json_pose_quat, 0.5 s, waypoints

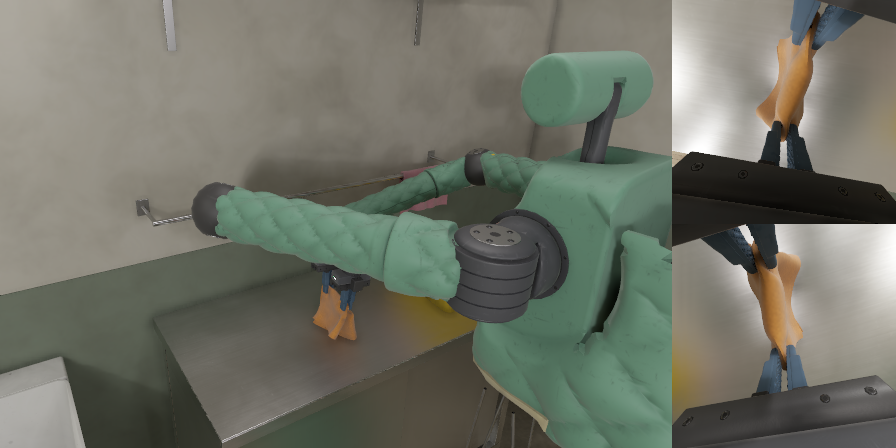R 796 -3 121, -5 9 -99, 17 98 8, 9. L 686 17 122, 8 8 -99, -18 -98 -9, 10. Base. Camera -270 881 948, 70 -59 -40, -64 -77 3
{"right": {"position": [0.796, -0.003, 0.121], "rotation": [0.030, -0.086, -0.995, -0.045], "gripper": 0.009}, "left": {"position": [0.686, 0.017, 0.122], "rotation": [0.041, -0.994, 0.092, -0.037], "gripper": 0.010}, "base": [0.000, 0.000, 0.000]}

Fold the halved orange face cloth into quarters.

{"right": {"position": [0.788, -0.046, 0.102], "rotation": [0.020, -0.085, -0.987, -0.133], "gripper": 0.006}, "left": {"position": [0.679, -0.026, 0.103], "rotation": [0.131, -0.986, 0.094, -0.048], "gripper": 0.006}}
